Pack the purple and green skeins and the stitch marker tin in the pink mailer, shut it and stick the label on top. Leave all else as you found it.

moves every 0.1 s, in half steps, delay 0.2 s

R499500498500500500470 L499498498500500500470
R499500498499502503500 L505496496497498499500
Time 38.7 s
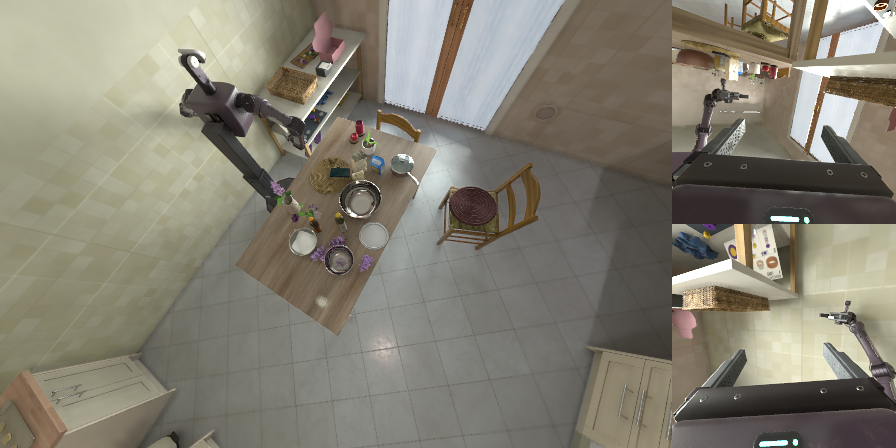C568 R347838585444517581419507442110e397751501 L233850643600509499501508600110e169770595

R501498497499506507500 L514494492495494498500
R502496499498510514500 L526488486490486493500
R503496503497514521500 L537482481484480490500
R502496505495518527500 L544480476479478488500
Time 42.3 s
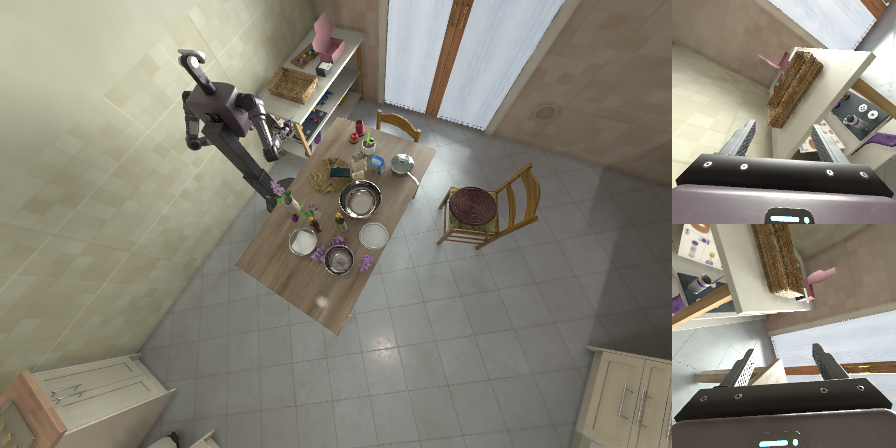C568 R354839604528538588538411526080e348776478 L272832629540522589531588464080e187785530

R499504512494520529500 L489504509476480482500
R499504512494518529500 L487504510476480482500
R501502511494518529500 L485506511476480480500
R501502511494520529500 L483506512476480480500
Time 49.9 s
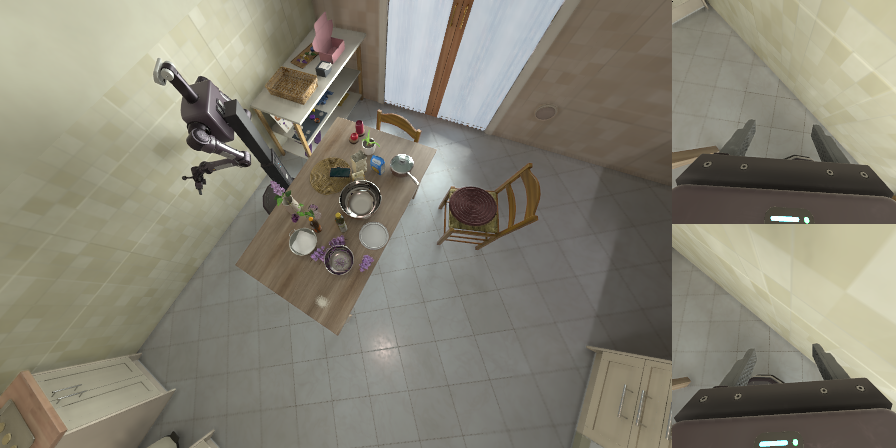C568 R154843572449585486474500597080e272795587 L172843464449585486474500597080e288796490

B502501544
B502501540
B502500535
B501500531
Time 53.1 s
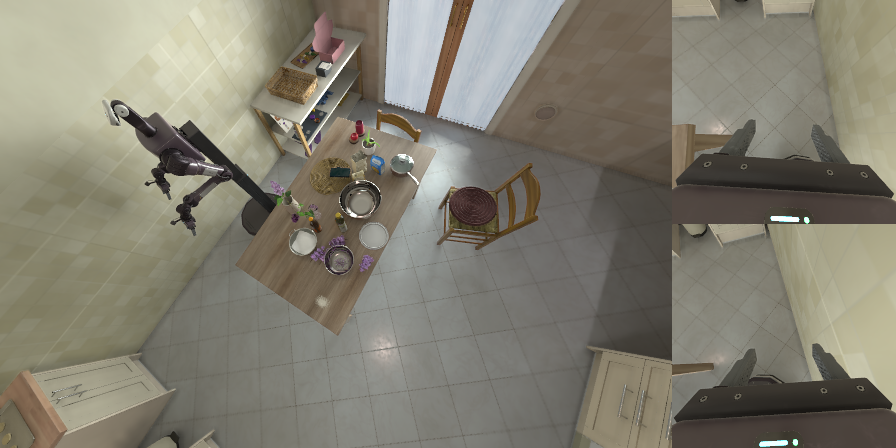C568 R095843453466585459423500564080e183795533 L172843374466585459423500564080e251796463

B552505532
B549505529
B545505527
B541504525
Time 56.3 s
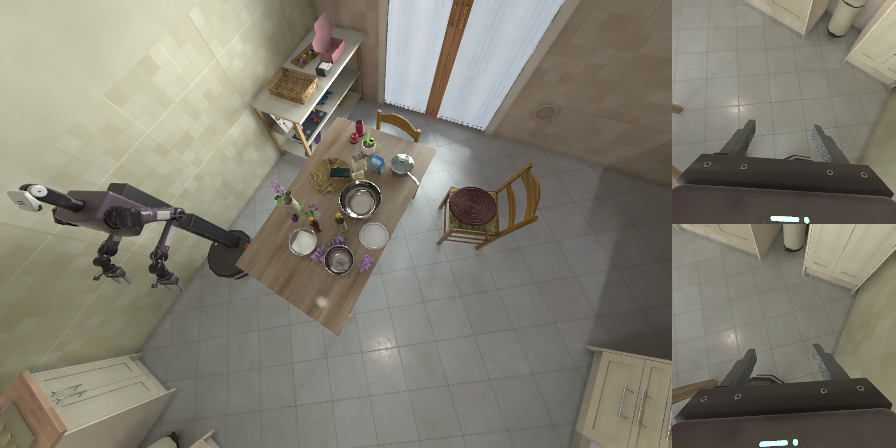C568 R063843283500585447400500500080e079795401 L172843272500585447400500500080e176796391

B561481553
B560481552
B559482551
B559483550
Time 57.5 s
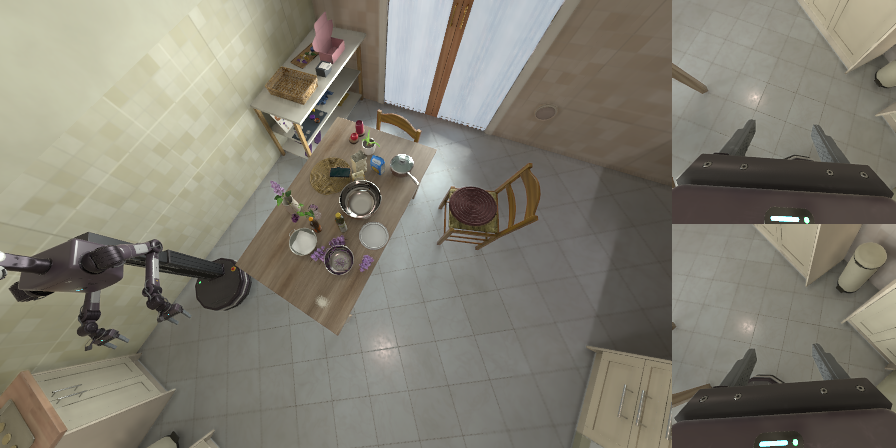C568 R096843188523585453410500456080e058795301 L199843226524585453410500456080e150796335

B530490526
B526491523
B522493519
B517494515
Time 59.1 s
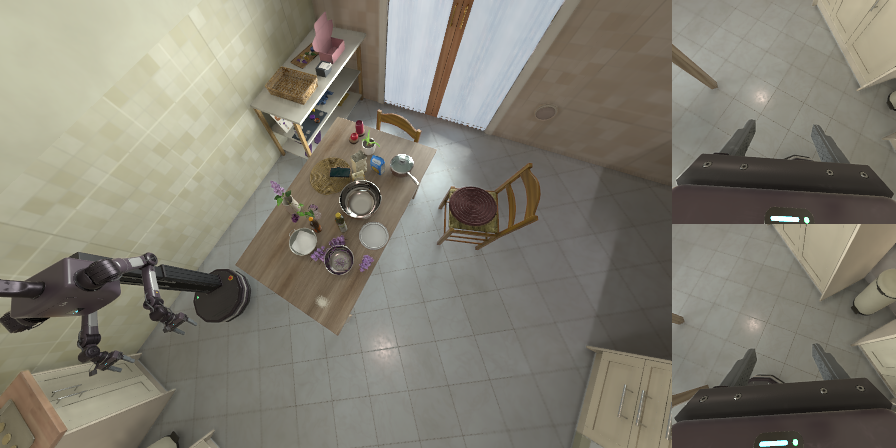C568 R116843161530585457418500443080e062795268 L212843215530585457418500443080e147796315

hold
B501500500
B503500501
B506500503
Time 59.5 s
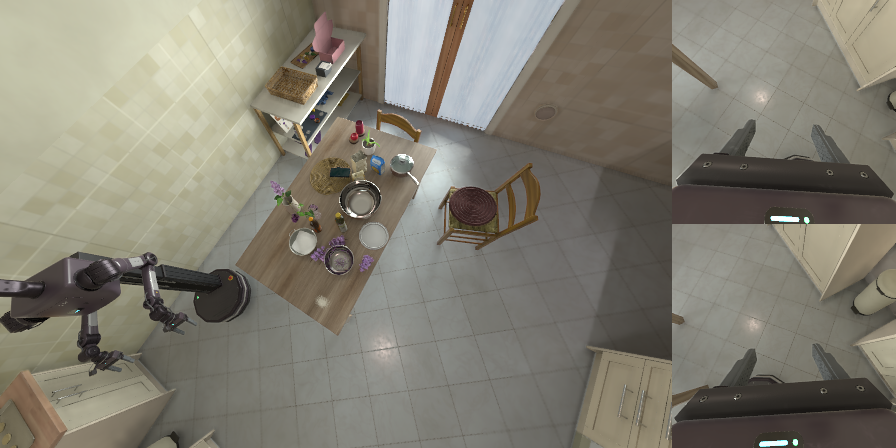C568 R116843162530585457418500443080e062795268 L212843215530585457418500443080e147796315

B509500504
B511499505
B513499506
B515500507
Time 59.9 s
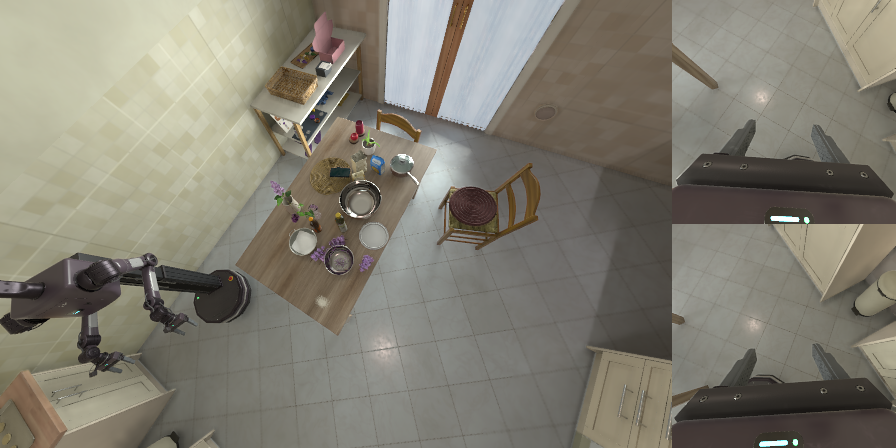C568 R118843160531585457418500442080e063795265 L213843214531585457418500443080e148796313

B518500507
B520499508
B523499510
B525499511
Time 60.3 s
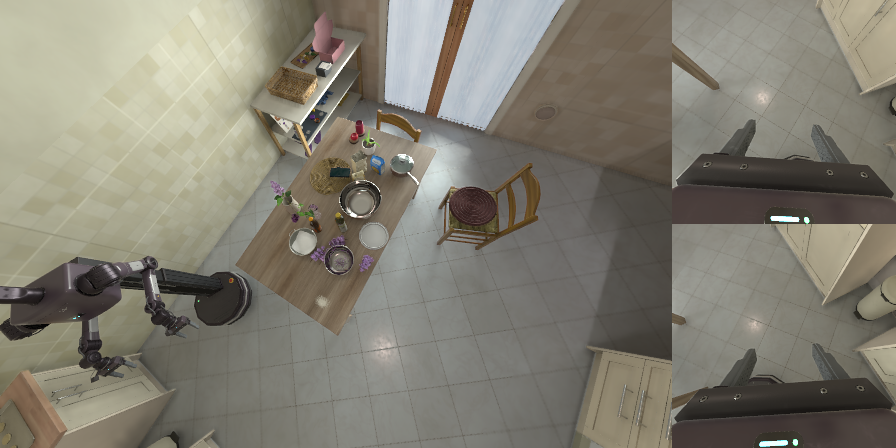C568 R123843154531585457419500441080e066795258 L218843210532585457419500441080e151796308

B527499512
B529499513
B532499514
B534499515
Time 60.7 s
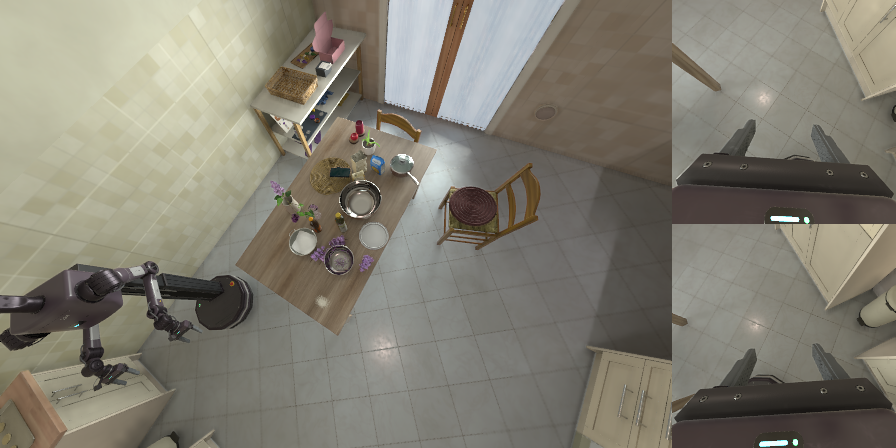C568 R132843144533585459421500438080e072795247 L225843204533585459421500438080e155796299

B536499516
B538500516
B540499517
B541499518
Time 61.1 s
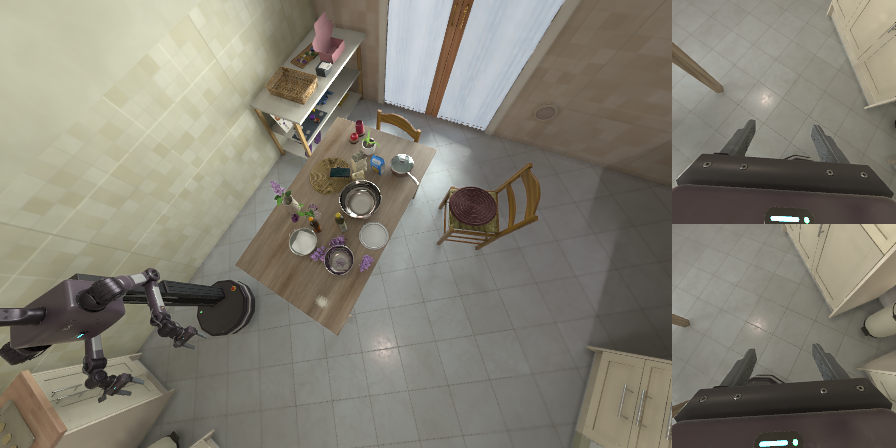C568 R146843132535585460424500435080e081795232 L235843196535585460424500435080e161796288

B543499519
B545499520
B547499520
B549499521
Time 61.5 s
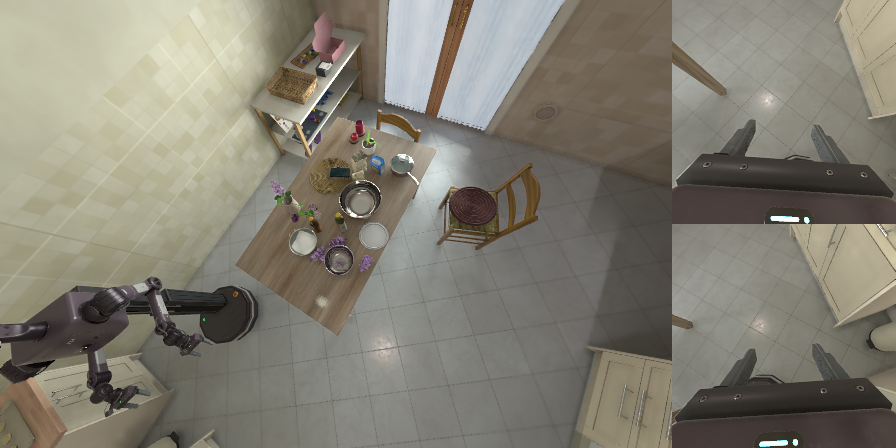C568 R163843118537585462428500430080e092795214 L249843187537585462428500431080e169796275

B550499522
B551499523
B553499523
B555499523
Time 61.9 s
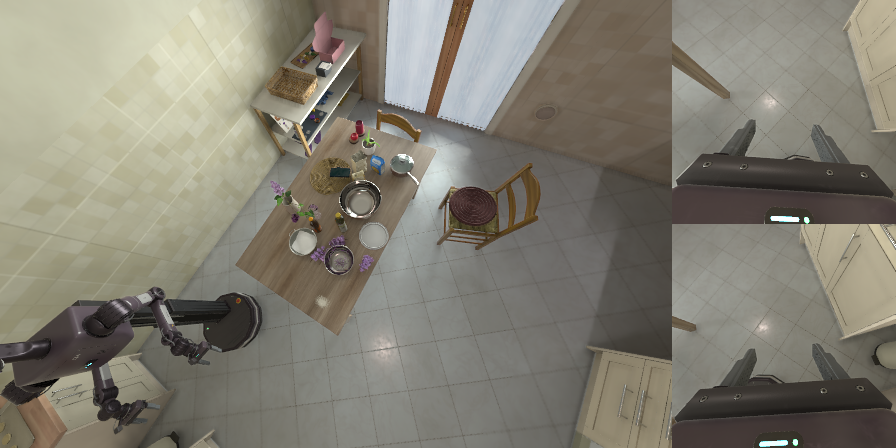C568 R184843103539585465433500426080e107795194 L265843177539585465433500426080e180796260

B556499524
B556499525
B557499525
B559499526
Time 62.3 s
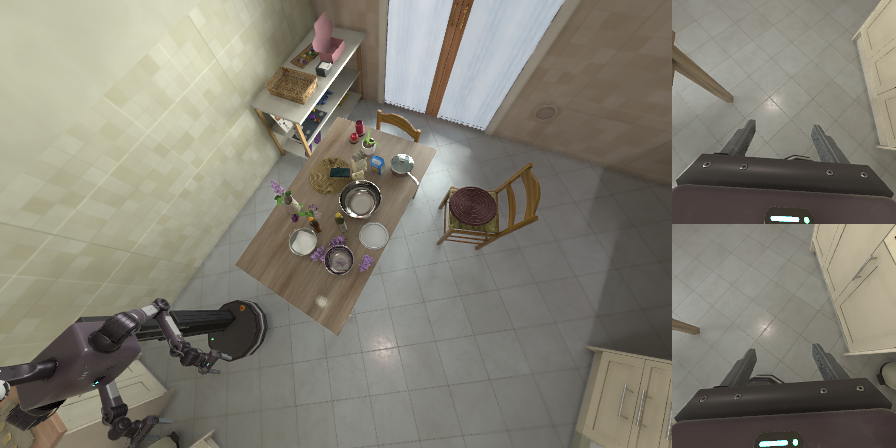C568 R208843088542585468439500421080e125795173 L284843167542585468438500421080e193796243

B560499526
B561499526
B562499527
B562499527
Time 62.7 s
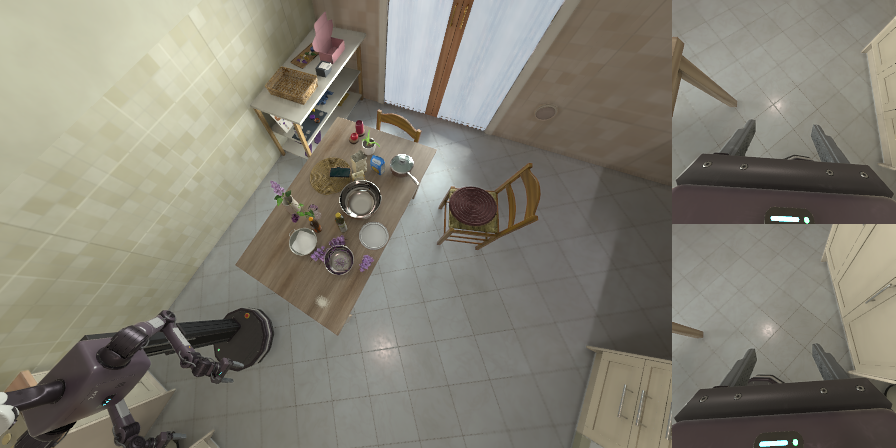C568 R236843073544585471445500416080e146795151 L305843159544585471445500417080e208796227

B562499527
B563499527
B563499528
B564500528
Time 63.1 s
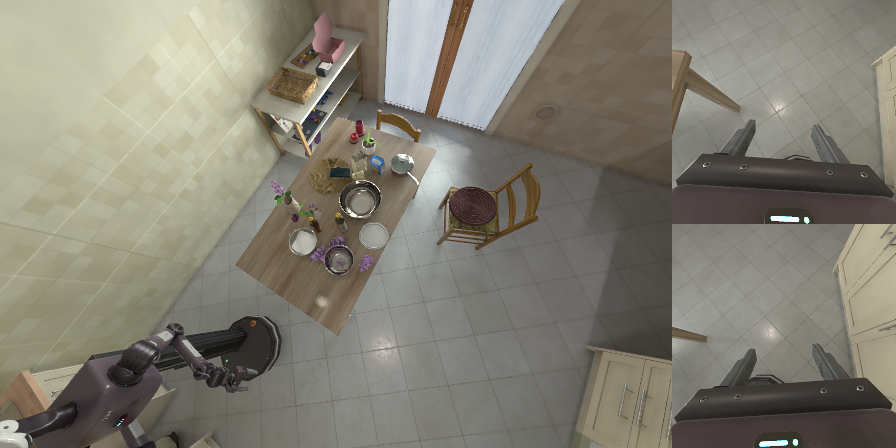C568 R267843060546585475452500412080e171795131 L328843151547585475452500412080e226796211

B564500528
B564499528
B563499528
B564499527
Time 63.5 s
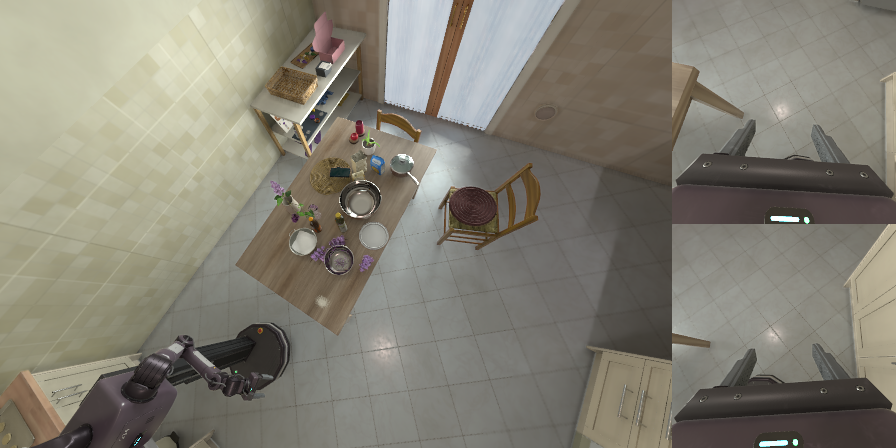C568 R299843050549585479460500408080e197795112 L353843146549585479460500408080e245796197

B564499527
B563499528
B562499528
B562499527
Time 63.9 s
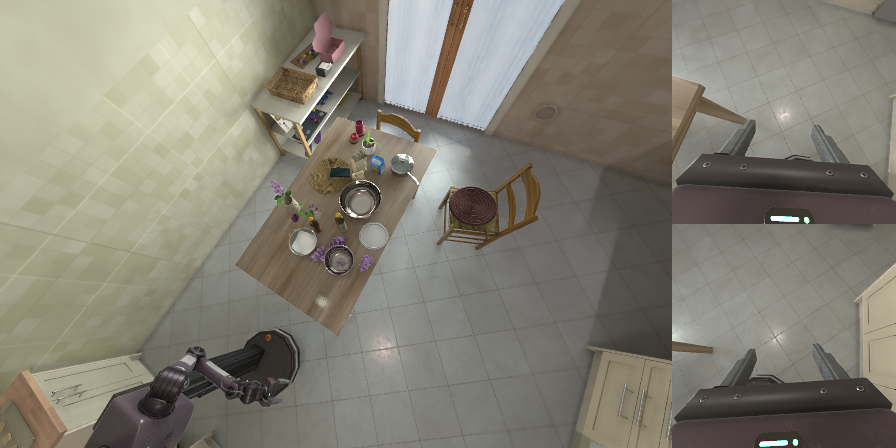C568 R332843042550585483468500405080e226795095 L377843142550585483468500405080e266796184

B562499526
B561499526
B559499526
B559499526
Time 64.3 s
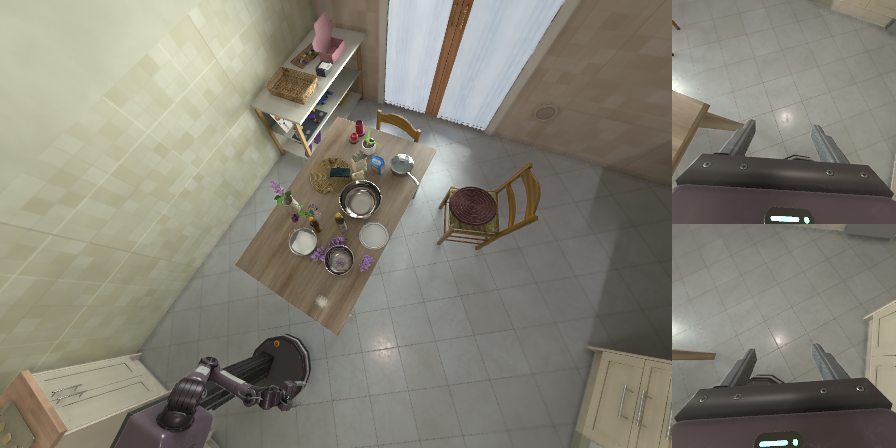C568 R365843037551585488476500403080e254795081 L402843141552585488476500403080e287796173

B559499526
B557499525
B556499524
B555499524
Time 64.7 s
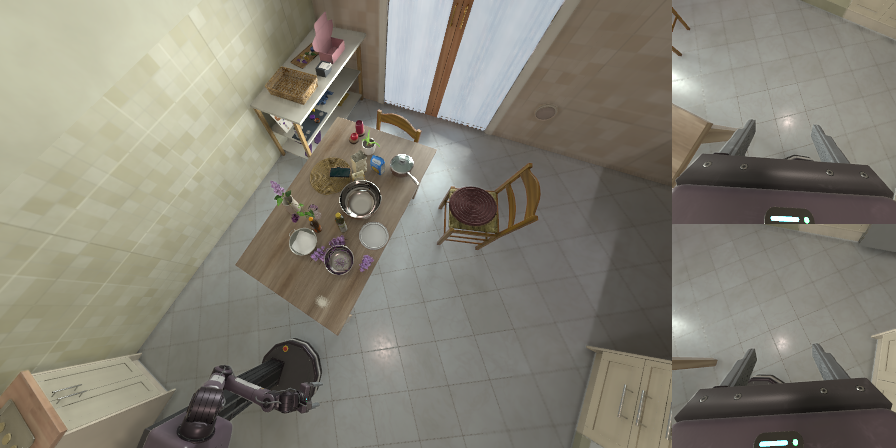C568 R397843036552585492484500401080e283795070 L425843142552585492484500401080e308796165

B554499524
B552499523
B550499522
B549499521
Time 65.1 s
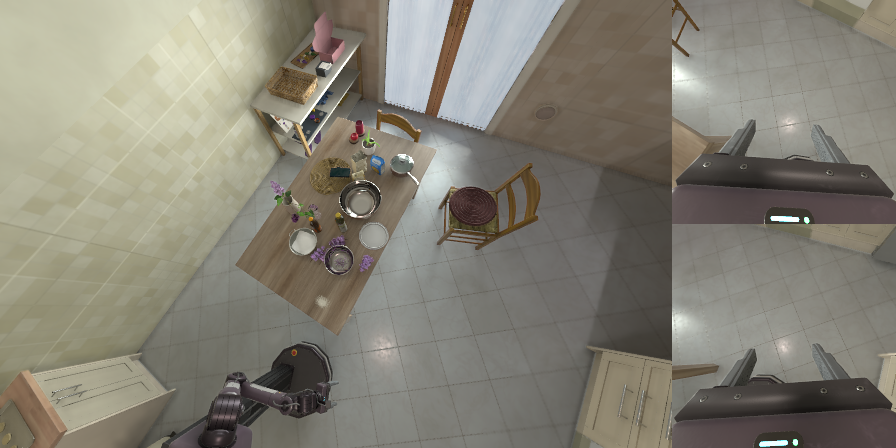C568 R427843036553585496492500400080e310795062 L446843144553585496492500400080e328796158

B548499520
B546499520
B544499520
B542499519
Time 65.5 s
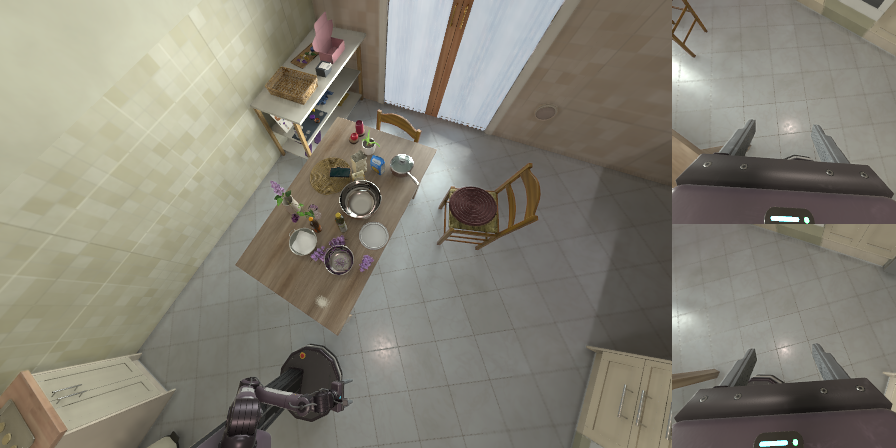C568 R453843039553585499499500400080e335795057 L465843148553585499498500400080e346796154

B540499517
B538499516
B537499516
B534499515
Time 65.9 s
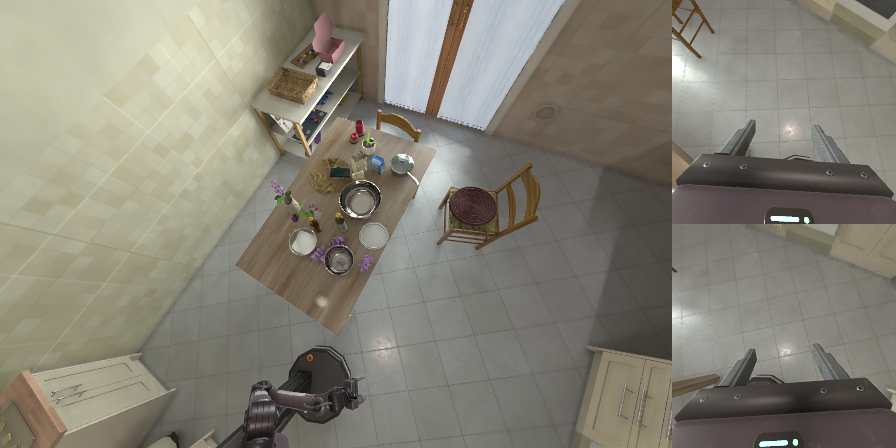C568 R475843042553585502504500400080e356795053 L481843152553585502504500400080e362796151

B532499514
B530499513
B528500512
B526500511
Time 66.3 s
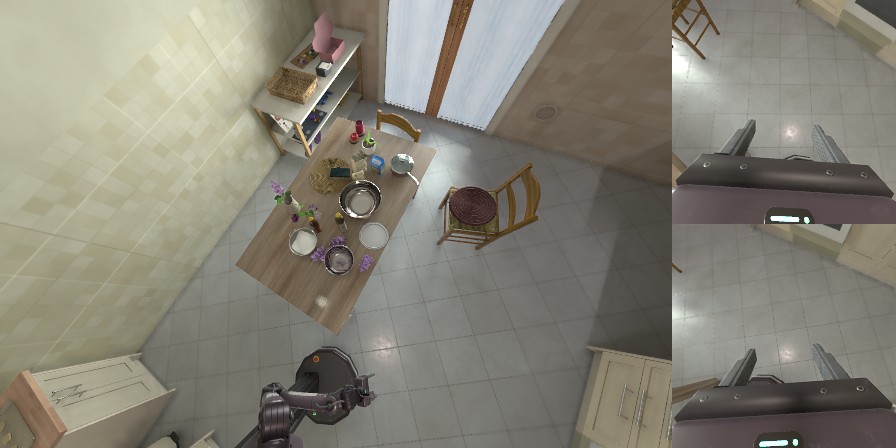C568 R493843046553585505509500400080e374795051 L494843156553585505509500400080e375796149

B523499510
B521499509
B519499508
B516499507
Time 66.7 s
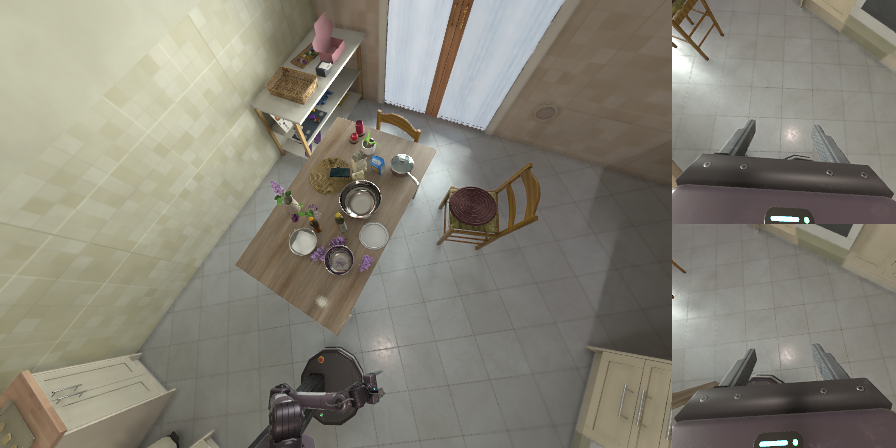C568 R507843050552585507513500401080e388795051 L504843159552585507512500401080e385796149

B514500507
B511500505
B509500504
B507500503
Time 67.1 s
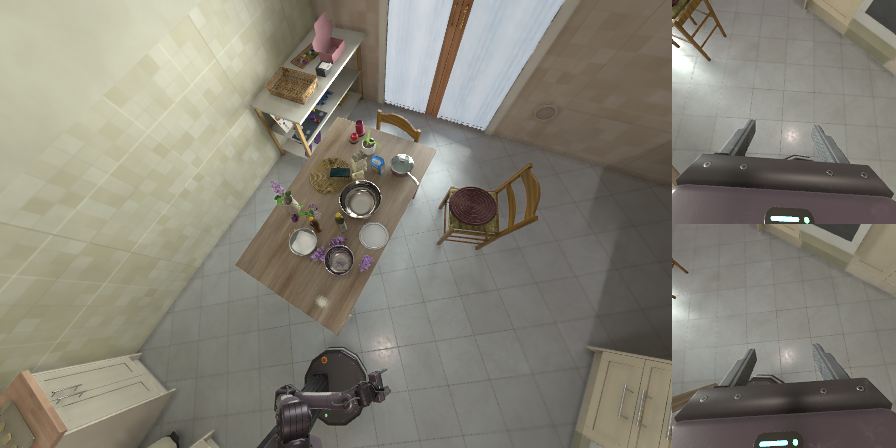C568 R516843052552585508515500401080e396795050 L510843162552585508515500401080e392796148

B504500502
hold
hold
hold
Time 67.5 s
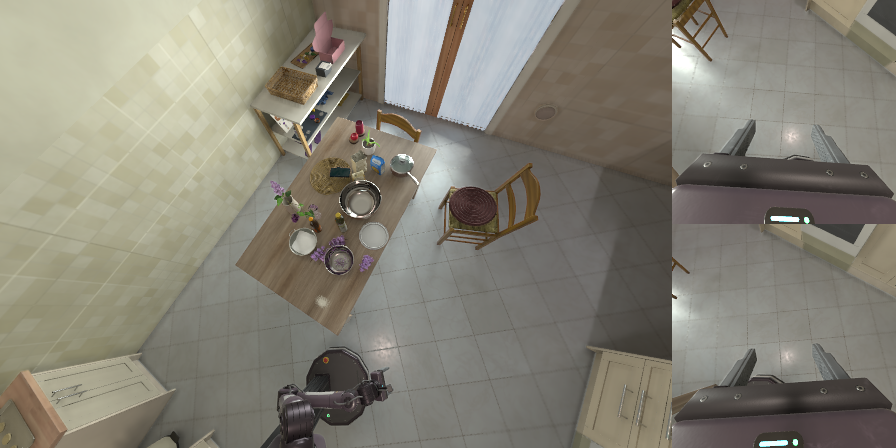C568 R519843053552585508516500401080e400795050 L513843163552585509516500401080e394796148

hold
hold
hold
B501500500
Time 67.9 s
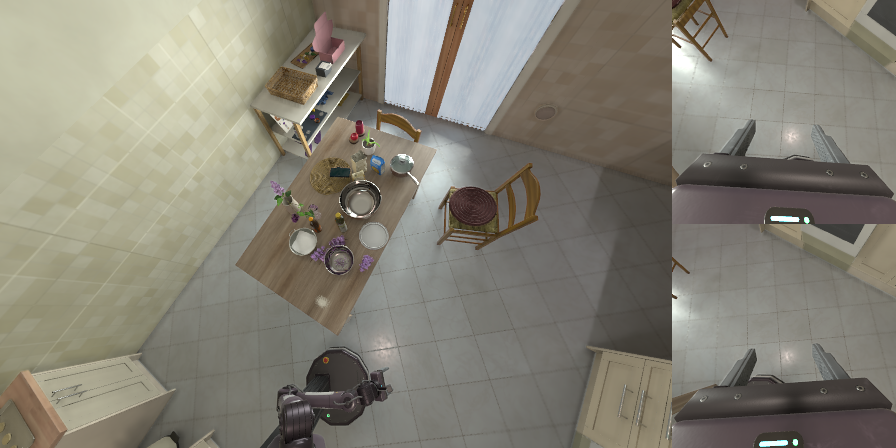C568 R519843053552585508516500401080e400795050 L512843163552585509516500401080e394796148

B503500501
B506500502
B509499502
B511499503
